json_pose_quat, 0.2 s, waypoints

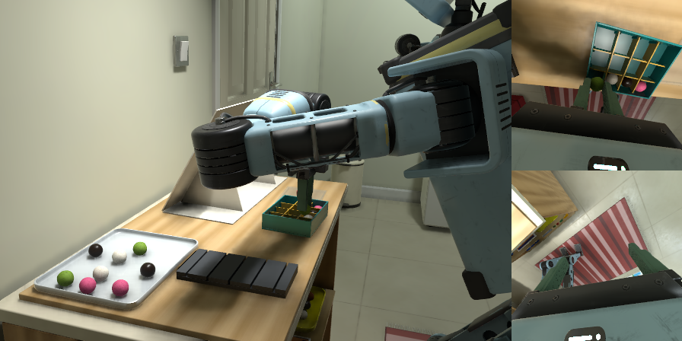R 402 -459 215, -1 -1 -100, 0 -100 1, 110. L 354 168 83, 0 0 -100, 26 -96 0, 23. Base. Camera -160 991 423, 60 -75 -27, -78 -63 2
{"right": {"position": [0.402, -0.459, 0.215], "rotation": [0.003, 1.000, 0.000, -0.003], "gripper": 0.110}, "left": {"position": [0.354, 0.168, 0.083], "rotation": [0.002, 0.991, 0.133, 0.000], "gripper": 0.023}, "base": [0.000, 0.000, 0.000]}

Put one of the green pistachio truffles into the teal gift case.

{"left": {"position": [0.354, 0.168, 0.076], "gripper": 0.019}}
